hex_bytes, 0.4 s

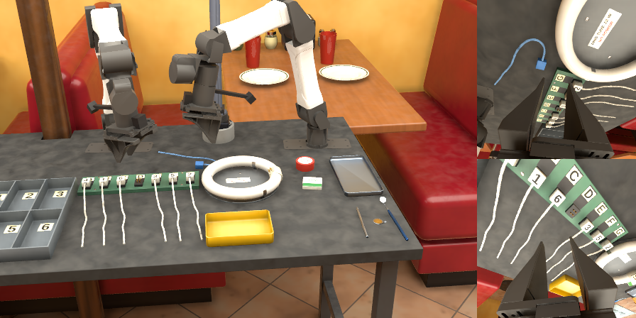R -305 613 1251, 11 99 -2, 52 -4 85, 38. L -87 623 1371, -21 98 -5, 18 -1 -98, 34. Camera 730, -1 45 89, 100 3 0

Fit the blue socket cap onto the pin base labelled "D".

50DAA98A171B7F65137E4BF0A3664676E8325668B0
